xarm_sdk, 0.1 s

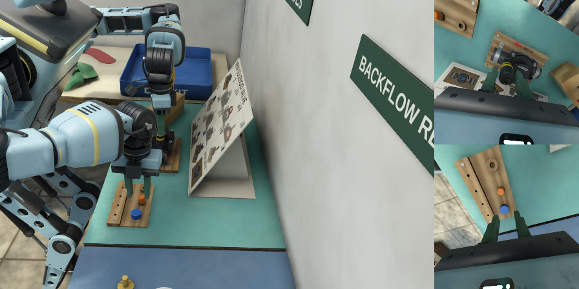R 414 -329 82, 0 0 -100, 100 -2 0, 32. L 429 -78 125, 0 0 -100, -26 97 0, 37. Base. Camera 580 -1047 703, 2 84 -54, 100 3 8
right.set_servo_cartesian([414.1, -329.3, 81.5, 179.8, 0.0, 88.9])
right.set_gripper_position(244)
left.set_servo_cartesian([429.1, -77.7, 125.2, 179.9, -0.2, -165.2])
left.set_gripper_position(284)
base.move(0.0, 0.0, 0.0)

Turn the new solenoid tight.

right.set_servo_cartesian([414.1, -329.2, 81.4, 179.8, 0.0, 88.9])
left.set_servo_cartesian([429.8, -77.1, 125.2, 179.7, 0.3, -136.7])
base.move(-0.1, -0.2, 0.0)
